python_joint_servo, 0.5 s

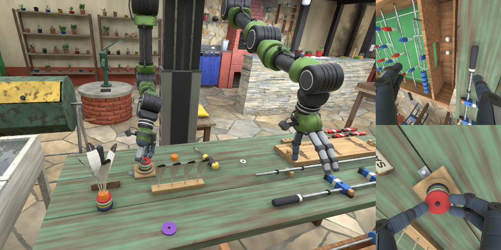R joints 1 -10 106 -19 -60 -150, 466 -259 56, 0 0 -100, -89 45 0, 32, tips 0 -25 129, 12 25 130, -12 24 130. L joints -5 65 20 -8 -102 1, 803 190 237, 41 10 -91, -91 13 -40, 126, tips 0 75 145, 12 -74 147, -12 -74 147. Torso joints 756. Base. Camera 1215 -296 571, -87 24 -42, 24 97 6
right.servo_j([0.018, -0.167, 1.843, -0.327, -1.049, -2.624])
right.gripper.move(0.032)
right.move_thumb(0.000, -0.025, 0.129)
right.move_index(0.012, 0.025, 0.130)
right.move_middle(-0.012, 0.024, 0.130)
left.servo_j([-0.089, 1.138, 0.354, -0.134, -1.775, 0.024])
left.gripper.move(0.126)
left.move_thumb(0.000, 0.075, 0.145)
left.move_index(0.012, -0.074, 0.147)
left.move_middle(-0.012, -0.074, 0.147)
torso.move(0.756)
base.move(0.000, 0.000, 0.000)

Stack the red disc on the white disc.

right.servo_j([0.019, -0.167, 1.836, -0.329, -1.040, -2.621])
right.gripper.move(0.035)
right.move_thumb(0.000, -0.032, 0.139)
right.move_index(0.012, 0.033, 0.139)
right.move_middle(-0.012, 0.032, 0.139)
